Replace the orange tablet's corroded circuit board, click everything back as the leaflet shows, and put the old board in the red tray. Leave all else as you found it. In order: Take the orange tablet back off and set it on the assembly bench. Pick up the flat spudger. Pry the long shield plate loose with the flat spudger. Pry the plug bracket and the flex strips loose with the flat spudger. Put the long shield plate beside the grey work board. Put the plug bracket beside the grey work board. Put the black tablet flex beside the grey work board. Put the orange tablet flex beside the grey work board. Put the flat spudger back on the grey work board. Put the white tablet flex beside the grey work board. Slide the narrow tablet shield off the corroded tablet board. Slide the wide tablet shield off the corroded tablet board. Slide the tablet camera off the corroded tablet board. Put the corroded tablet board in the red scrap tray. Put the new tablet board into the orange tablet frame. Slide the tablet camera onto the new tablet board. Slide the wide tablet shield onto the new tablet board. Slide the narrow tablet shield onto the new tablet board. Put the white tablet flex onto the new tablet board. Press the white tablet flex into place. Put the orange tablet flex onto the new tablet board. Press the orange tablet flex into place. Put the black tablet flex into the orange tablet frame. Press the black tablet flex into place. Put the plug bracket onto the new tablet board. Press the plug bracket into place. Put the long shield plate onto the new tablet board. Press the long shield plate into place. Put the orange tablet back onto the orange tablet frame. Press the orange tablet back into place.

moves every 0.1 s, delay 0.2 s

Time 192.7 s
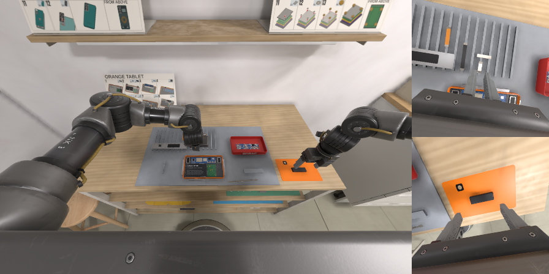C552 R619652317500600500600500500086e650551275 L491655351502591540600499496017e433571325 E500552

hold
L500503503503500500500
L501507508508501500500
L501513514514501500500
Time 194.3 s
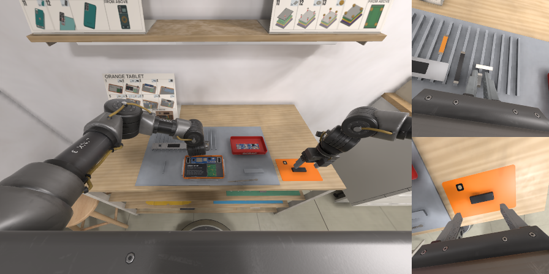C552 R619652317500600500600500500086e650551275 L492664358500579561600501499014e437578323 E500552

L500500500500500500497
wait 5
L499498500
L500495498
L503492493
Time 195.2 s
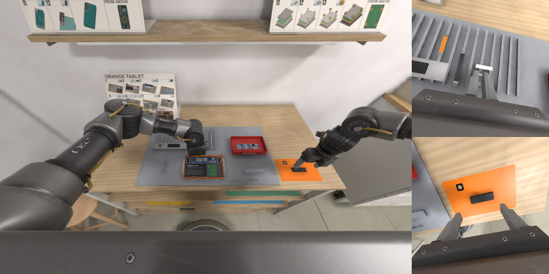C552 R619652317500600500600500500086e650551275 L492664358500579561600501499009e437578323 E500552

L508490485
L514492474e522497500
L518494463500499500500e537493499
L521496457e551486498
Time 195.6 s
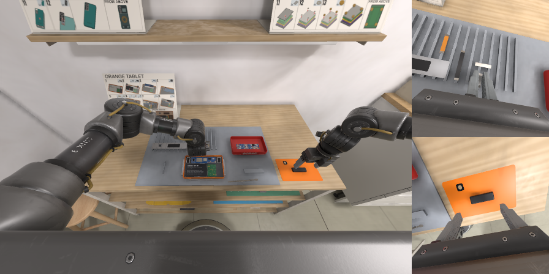C552 R619652317500600500600500500086e650551275 L493662357500579561600501499009e439577323 E500552

L521498456e559482494
L518502461e556484491
L514504469500498501500e546490490
L509506480e532496491
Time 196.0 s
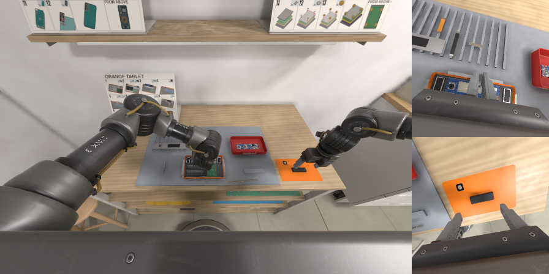C552 R619652317500600500600500500086e650551275 L501660340501579561600500499009e456573322 E500552

L505505489e520497494
L501503496e509496498
L500501498499500500500
hold
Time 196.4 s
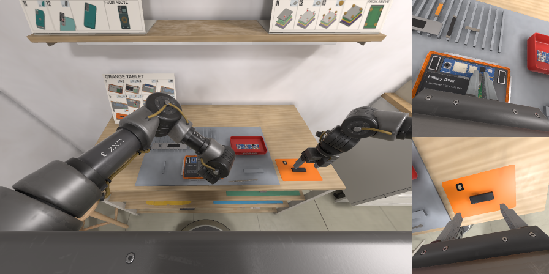C552 R619652317500600500600500500086e650551275 L505662331499579562600501501009e469570319 E500552

hold
hold
L500503501
L500506501
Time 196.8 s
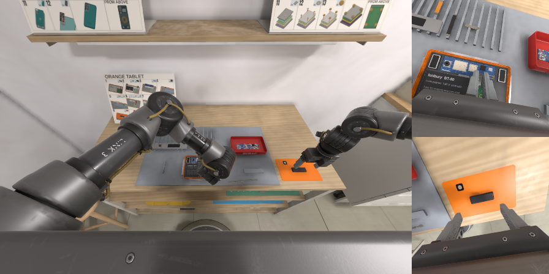C552 R619652317500600500600500500086e650551275 L505662331499579561600501501009e470570319 E500552

L500507501
L500505500500500500506
hold
hold
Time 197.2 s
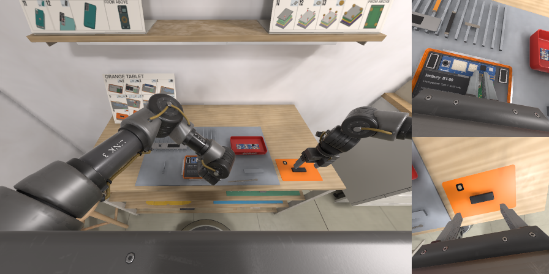C552 R619652317500600500600500500086e650551275 L505664331499579561600501501009e470571318 E500552

hold
hold
L500497500
L500495499500500500497
L500495496495500500500
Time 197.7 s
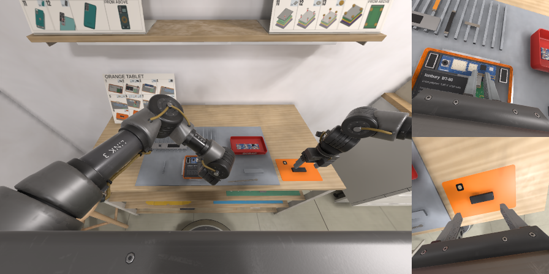C552 R619652317500600500600500500086e650551275 L505665331499579561600501501015e470572318 E500552

L500498491488500500500
L501499485480500499500
L502499481476500499500
L503498482477500499500
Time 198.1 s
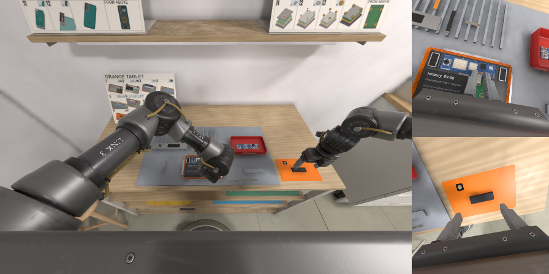C552 R619652317500600500600500500086e650551275 L505663329499583555600501501015e467569320 E500552

L503499486482500499500
L502499492489500499497
hold
L499500499499500500497
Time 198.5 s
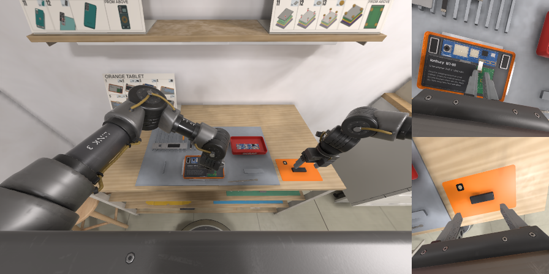C552 R619652317500600500600500500086e650551275 L507663323499596529600500501012e459567323 E500552

hold
L499500500500500500497
L500500500
hold
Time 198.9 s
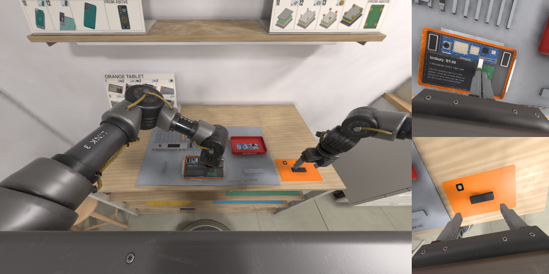C552 R619652317500600500600500500086e650551275 L507662322500597526600500501001e457567323 E500552

hold
L500501503496500500500
L500503506490500500500
L499505510485500500500
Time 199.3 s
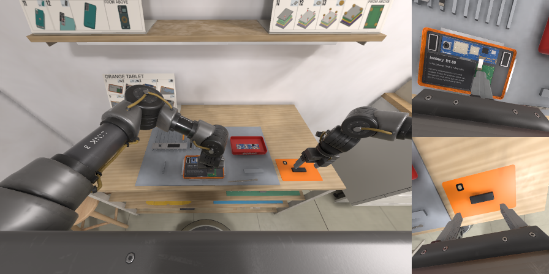C552 R619652317500600500600500500086e650551275 L507663322500597525600500501000e457567323 E500552

L499507511482501500500
L500508509486500500500
L500508506492500500500
L500508502497500500500
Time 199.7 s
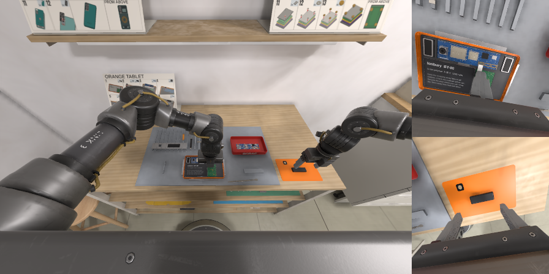C552 R619652317500600500600500500086e650551275 L507665326499600505600501500000e453568324 E500552

L500508501
hold
hold
hold
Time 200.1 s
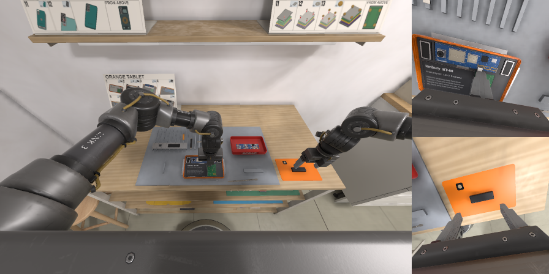C552 R619652318500600500600500500086e650551276 L507666327499600500600501500000e453569324 E500552

hold
L500505501
L500502501
L500499501
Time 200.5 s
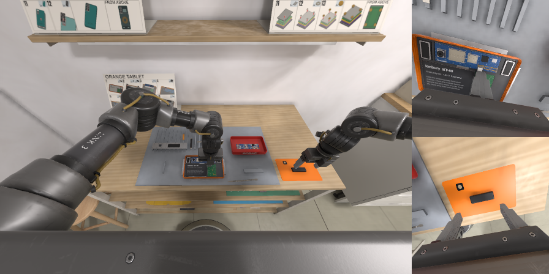C552 R619652318500600500600500500086e650551276 L507666327499600500600501500000e454569324 E500552

L500497501
hold
L500500500
L499502500
